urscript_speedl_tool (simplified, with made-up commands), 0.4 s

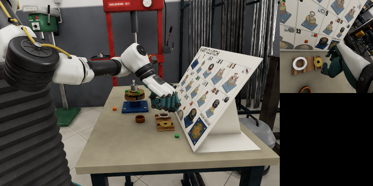R 74 269 559, 0 100 0, 83 0 -56, 13, tips 18 27 106, 17 66 108, 7 43 74, -10 40 66, -22 39 59. Base. Camera 1185, -2 32 95, 100 5 0

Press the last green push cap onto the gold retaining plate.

speedl(in_tool([-0.054, 0.118, 0.048, 0.00, 0.01, 0.78]), a=5)
rq_move(221)
set_thumb([0.000, 0.000, 0.000])
set_index([0.000, 0.000, 0.000])
set_middle([0.000, 0.000, 0.000])
set_ring([0.000, 0.000, 0.000])
set_little([0.000, 0.000, 0.000])
set_base([0.000, 0.000, 0.000])
